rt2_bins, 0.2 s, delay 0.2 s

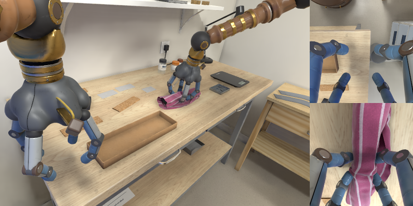R 644 -289 933, 18 0 -98, -69 71 -13, 52, tips 0 -35 179, 38 6 179, 4 37 178, -34 -5 178. L 484 332 1049, 0 0 -100, -70 72 0, 80, tips 0 50 179, 49 0 179, 0 -50 179, -50 0 179. Base. Camera 161 407 1367, 59 -63 -51, -68 -72 10

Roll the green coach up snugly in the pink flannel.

0 125 128 129 128 108 129 206 128 128 128 128 128 128 128 128 128 128 128 128 128 128 128 128 128 128 151 128 128 128 128 128 128 128 128 128 128 128 128 128 128 128
